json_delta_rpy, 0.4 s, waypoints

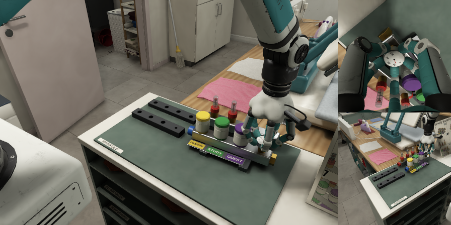R 597 -249 95, 0 0 -100, 3 100 0, 33, tips 0 -25 145, 23 -8 146, 14 19 146, -14 20 145, -24 -8 146. Base. Camera 40 -318 538, 69 46 -56, 53 -85 -3

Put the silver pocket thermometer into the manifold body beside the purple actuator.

{"arm": {"position": {"x": 0.3, "y": -0.6, "z": -5.7}, "grip": 0.24, "thumb": {"thumb_x": 0.0, "thumb_y": -2.1, "thumb_z": 0.2}, "index": {"index_x": 1.8, "index_y": -1.4, "index_z": 0.4}, "middle": {"middle_x": 0.6, "middle_y": 2.0, "middle_z": 0.3}, "ring": {"ring_x": -1.9, "ring_y": 1.7, "ring_z": 0.5}, "little": {"little_x": -1.8, "little_y": -1.3, "little_z": 0.4}}, "base": {"forward": -0.1, "left": 0.1, "turn_left": 0.0}}
